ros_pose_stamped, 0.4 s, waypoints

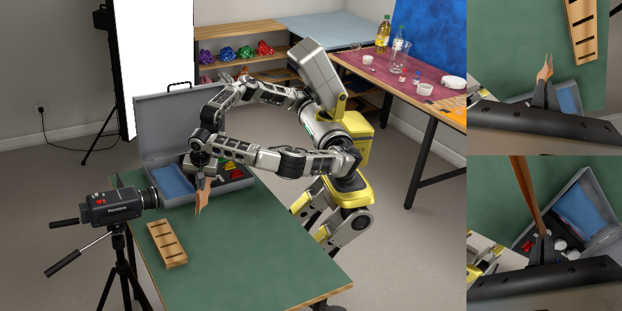R 499 11 198, 0 -17 -99, 95 -30 5, 3. L 551 185 199, -1 -16 -99, 95 -32 4, 3. Base. Camera 684 1430 1130, -16 -83 -54, -98 17 3
right_pose: {position: {x: 0.4993, y: 0.0114, z: 0.1978}, orientation: {x: 0.805, y: 0.588, z: -0.052, w: 0.067}}
right_gripper: {position: 0.0035}
left_pose: {position: {x: 0.5509, y: 0.1847, z: 0.1987}, orientation: {x: 0.811, y: 0.579, z: -0.054, w: 0.062}}
left_gripper: {position: 0.0034}
base: {forward: 0.0000, left: 0.0000, turn_left: 0.000}

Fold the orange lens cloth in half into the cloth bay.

right_pose: {position: {x: 0.5480, y: -0.0391, z: 0.1977}, orientation: {x: 0.730, y: 0.675, z: 0.002, w: 0.104}}
right_gripper: {position: 0.0062}
left_pose: {position: {x: 0.5554, y: 0.1494, z: 0.1981}, orientation: {x: 0.756, y: 0.648, z: -0.012, w: 0.092}}
left_gripper: {position: 0.0059}
